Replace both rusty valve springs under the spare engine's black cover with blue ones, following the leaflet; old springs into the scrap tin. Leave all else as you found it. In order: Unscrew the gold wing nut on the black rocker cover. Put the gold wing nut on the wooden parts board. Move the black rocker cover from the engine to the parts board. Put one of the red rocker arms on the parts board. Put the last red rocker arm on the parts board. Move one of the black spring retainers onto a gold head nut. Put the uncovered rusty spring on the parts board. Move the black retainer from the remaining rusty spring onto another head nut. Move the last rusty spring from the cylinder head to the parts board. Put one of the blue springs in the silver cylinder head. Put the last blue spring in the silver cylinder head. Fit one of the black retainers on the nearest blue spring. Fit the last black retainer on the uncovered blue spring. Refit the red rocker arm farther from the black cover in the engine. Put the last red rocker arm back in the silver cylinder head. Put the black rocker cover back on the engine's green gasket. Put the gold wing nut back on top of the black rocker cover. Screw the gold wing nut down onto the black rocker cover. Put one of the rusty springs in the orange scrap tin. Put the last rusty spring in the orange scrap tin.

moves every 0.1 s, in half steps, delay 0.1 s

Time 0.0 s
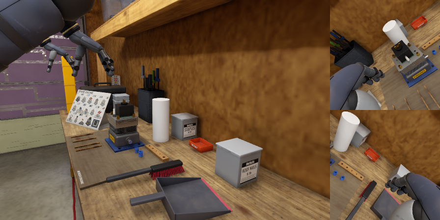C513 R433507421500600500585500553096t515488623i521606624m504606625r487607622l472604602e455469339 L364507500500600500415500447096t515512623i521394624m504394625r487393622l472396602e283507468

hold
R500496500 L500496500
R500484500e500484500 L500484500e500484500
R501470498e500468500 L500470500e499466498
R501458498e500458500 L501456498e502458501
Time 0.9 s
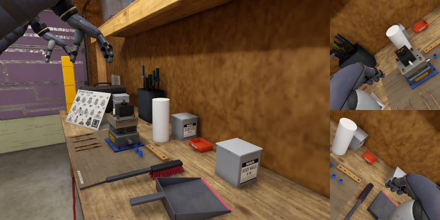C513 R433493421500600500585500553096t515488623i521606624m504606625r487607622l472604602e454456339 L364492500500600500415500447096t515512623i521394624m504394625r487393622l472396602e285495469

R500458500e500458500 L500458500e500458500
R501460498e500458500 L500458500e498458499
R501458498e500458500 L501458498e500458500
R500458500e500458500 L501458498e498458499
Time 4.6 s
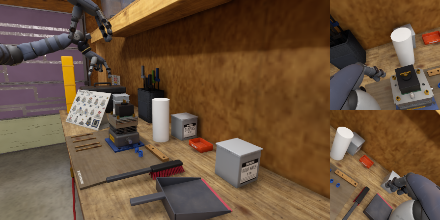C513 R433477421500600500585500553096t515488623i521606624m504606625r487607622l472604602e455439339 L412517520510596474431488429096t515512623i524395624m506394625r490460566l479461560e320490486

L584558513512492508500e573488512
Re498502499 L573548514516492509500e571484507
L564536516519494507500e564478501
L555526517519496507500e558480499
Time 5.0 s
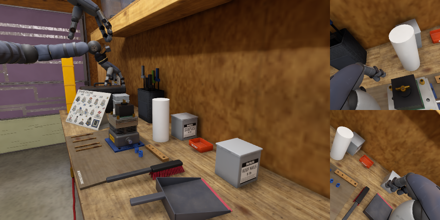C513 R433477421500600500585500553096t515488623i521606624m504606625r487607622l472604602e455439339 L427529523505598481435489425096t515512623i524395624m506394625r490460566l479461560e333487487

L545516517517496505500e551480497
L537510514517496505500e541478495
L527504514515498504500e533482494
L520500510512500501500e519490497
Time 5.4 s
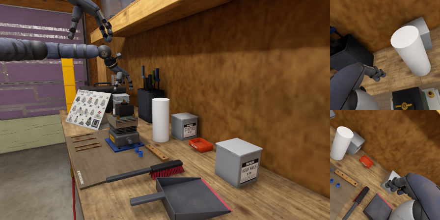C513 R433477421500600500585500553096t515488623i521606624m504606625r487607622l472604602e455439339 L438533528501600496438497422096t515512623i524395624m506394625r490460566l479461560e346482486

L511500505e511494499
L504500501502500501500
hold
L500498500
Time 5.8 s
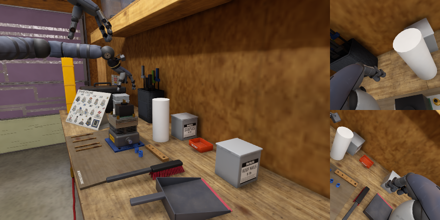C513 R433477421500600500585500553096t515488623i521606624m504606625r487607622l472604602e455439339 L440533529500600500438500422096t515512623i524395624m506394625r490460566l479461560e348481486

hold
Lt500499501i500503501m500502500
L499506498t500490501i500513501m500510500
L499514498t500488501i500514501m500512500
L501518496t500485501i500511500m500512500
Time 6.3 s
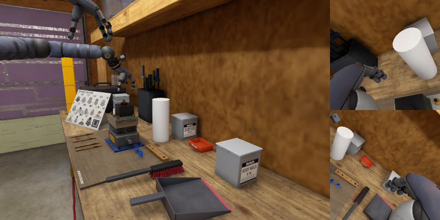C513 R433477421500600500585500553096t515488623i521606624m504606625r487607622l472604602e455439339 L440534529500600500438500422089t515506624i524404626m506400625r490460566l479461560e348481486

L502518494502498501500t500487500i500510500m500512500
L502518494t500488500i500511500m500512500
L500518494t500494500i500509500m500511500
L500518494t500495500i500504500m500505500
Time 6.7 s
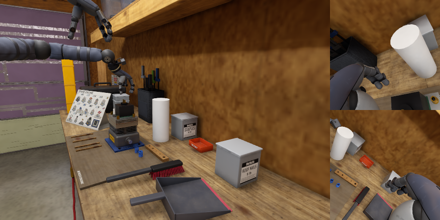C513 R433477421500600500585500553096t515488623i521606624m504606625r487607622l472604602e455439339 L440538528500600500438500421058t515490624i524418626m506416625r490460566l479461560e348483486

L499518496t500499500m501500500
L501520498t500488499i499506499m500505499r500500498l500500499
L501520498t499500500i500501500m500501500r500500499l501500500
L500518500t500501500i500499500m500501500
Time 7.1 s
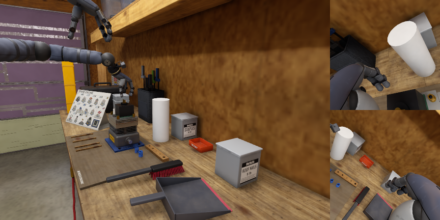C513 R433477421500600500585500553096t515488623i521606624m504606625r487607622l472604602e455439339 L440542527500600500438500421045t515483624i523423625m506421625r490460565l479461559e348484486

L500518500t500504500r500500501l500500501
L500520500
L501520498
L500518500
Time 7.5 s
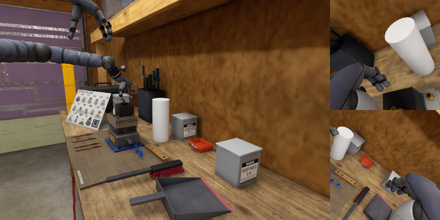C513 R433477421500600500585500553096t515488623i521606624m504606625r487607622l472604602e455439339 L440547527500600500438500421050t515486624i524421626m506421625r490460566l479461560e348486486

L500518500
L505514497
L511506497
L515498498
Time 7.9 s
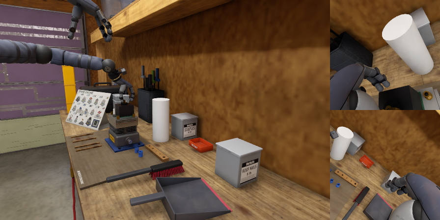C513 R433477421500600500585500553096t515488623i521606624m504606625r487607622l472604602e455439339 L441550527500600500438500421050t515486624i524421626m506421625r490460566l478461560e349488486

L516498500
L517500505
L517498507t501498500
L516498511
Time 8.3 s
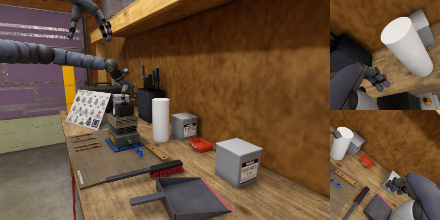C513 R433477421500600500585500553096t515488623i521606624m504606625r487607622l472604602e455439339 L444550528500600500438500421053t514489624i524421626m506421625r490460566l478461560e352488485

L513500512t502496500
L510500509t502495500
L503500505t501494500
hold
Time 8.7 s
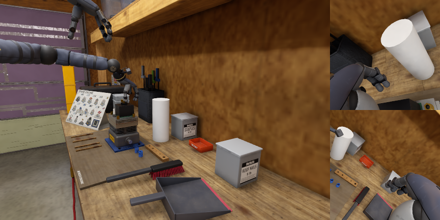C513 R433477421500600500585500553096t515488623i521606624m504606625r487607622l472604602e455439339 L447550530500600500438500421052t515488624i524421626m506421625r490460566l478461560e356489485

Lt500495500
Lt500495500
hold
hold
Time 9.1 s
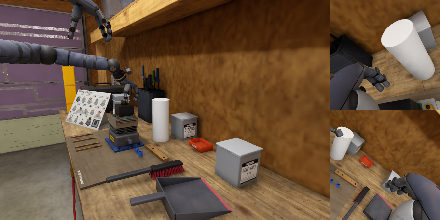C513 R433477421500600500585500553096t515488623i521606624m504606625r487607622l472604602e455439339 L446550530500600500438500421050t516486624i524421626m506421625r490460566l478461560e356489485

hold
L500500515
L498500529t499497500e511496499
L491500531
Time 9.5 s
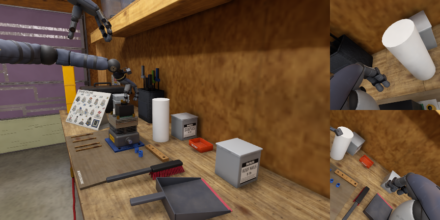C513 R433477420500600500585500553096t515488623i521606624m504606625r487607622l472604602e455439339 L446550531500600500438500421049t516485625i524421626m506421625r490460566l478461560e356489485

L482500526
L472500517t498498500
L465500507t497499500
L464500494t496501500
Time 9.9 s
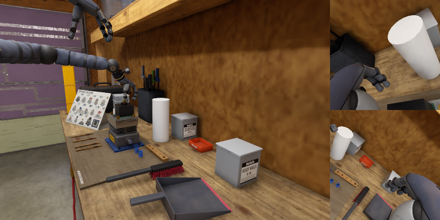C513 R434477421500600500585500553096t515488623i521606624m504606625r487607622l472604602e455439339 L443549536500600500438500421046t517482625i524421626m506421625r490460566l478461560e355488485

L470500481t496503499
L481500472t496505499
L494500467t498507500
L509500467t500507500
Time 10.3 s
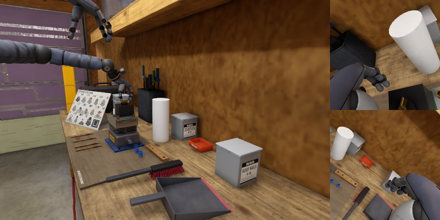C513 R433477421500600500585500553096t515488623i521606624m504606625r487607622l472604602e455439339 L438549532500600501438500421046t513481624i524421626m506421625r490460566l478461560e348488486

L518500472t501506501
L529498479t502505500
L534498491t503503500
L532498505t504501500
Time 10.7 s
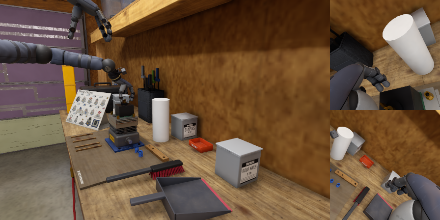C513 R433477421500600500585500553096t515488623i521606624m504606625r487607622l472604602e455439339 L442549527500600500438500421053t511489624i524421626m506421625r490460566l478461560e349488486

L529498516t505499501
L520500526t505497501
L509500529t505494501
L493500531t503492500e506496500
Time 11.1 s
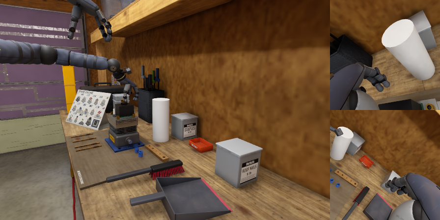C513 R433477420500600500585500553096t515488623i521606624m504606625r487607622l472604602e455439339 L447549531500600500438500421057t516493625i524421626m506421625r490460566l478461560e356489485

L483500531t500492500
L473500522t498492499
L466500511t496494499
L463500498t495496499
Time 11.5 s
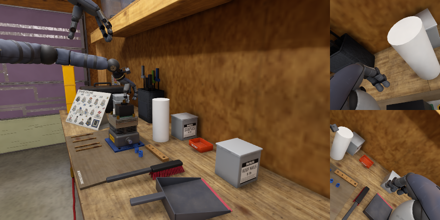C513 R434477421500600500585500553096t515488623i521606624m504606625r487607622l472604602e455439339 L444549535500600500438500421048t520484624i524421626m506421625r490460566l478461560e356488485

L466502487t494500500
L475502477t494503500
L486502469t495506501
L501500467t497508501
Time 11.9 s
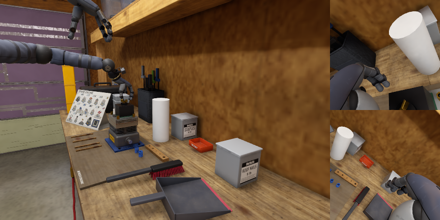C513 R433477421500600500585500553096t515488623i521606624m504606625r487607622l472604602e455439339 L438549532500600501438500421043t513479624i524421626m506421625r490460566l478461560e347488486

L515500469t499508501
L527498476t501507500
L532500488t503506500
L533498501t504504500
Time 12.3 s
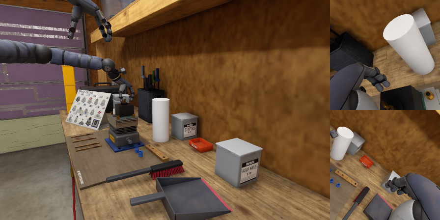C513 R433477421500600500585500553096t515488623i521606624m504606625r487607622l472604602e455439339 L441549528500600500438500421051t510487624i524421626m506421625r490460566l478461560e348488486

L530498512t506501500
L521498522t506498501
L510500530t505495501
L497500532t503493500
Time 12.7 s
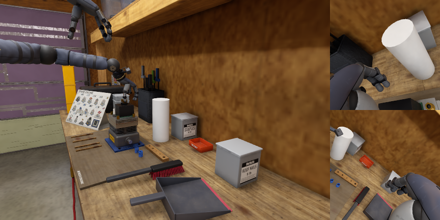C513 R433477421500600500585500553096t515488623i521606624m504606625r487607622l472604602e455439339 L446549530500600500438500421058t515494624i524421626m506421625r490460566l478461560e355488485

L488500530t501491500e498494501
L477500525t499491500
L466500518t496492500
L464500503t495494499
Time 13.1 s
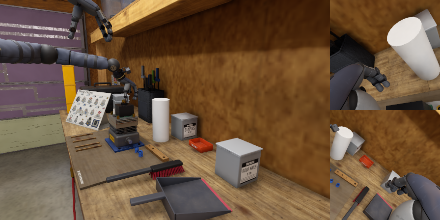C513 R434477420500600500585500553096t515488623i521606624m504606625r487607622l472604602e455439339 L444549535500600500438500421050t521486625i524421626m506421625r490460566l478461560e356488485

L463502490t493497499
L471502477t493501500
L481502472t494505500
L491500479t497507500
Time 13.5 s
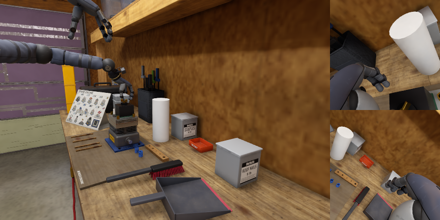C513 R433477421500600500585500553096t515488623i521606624m504606625r487607622l472604602e455439339 L438549533500600500439500421042t514478624i524421626m506421625r490460566l478461560e349488486

Lt499508500
Lt501508501
hold
Lt503505501
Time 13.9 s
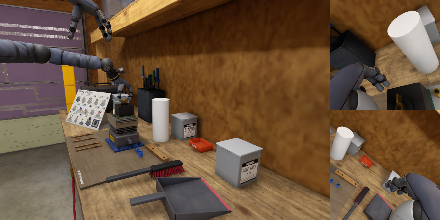C513 R433477421500600500585500553096t515488623i521606624m504606625r487607622l472604602e455439339 L437549531500600500438500421049t511485624i524421626m506421625r490460566l478461560e347487486

hold
L501500496t504502500
L508500486
L515500475t504500500
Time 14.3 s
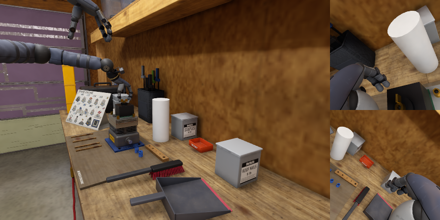C513 R433477421500600500585500553096t515488623i521606624m504606625r487607622l472604602e455439339 L437549531500600500438500421052t513488624i524421626m506421625r490460566l478461560e347487486

L523498477
L529498485
L534498499t503499500
L533498509t504498500
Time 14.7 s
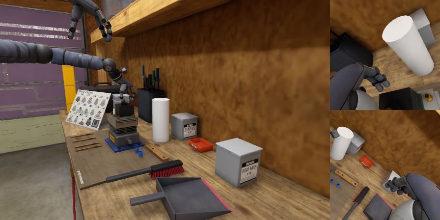C513 R433477421500600500585500553096t515488623i521606624m504606625r487607622l472604602e455439339 L442549527500600500438500421053t514489624i524421626m506421625r490460566l478461560e350487486

L523498521
L513500528t503496500
L502500532t501495500
L489500532t500494500
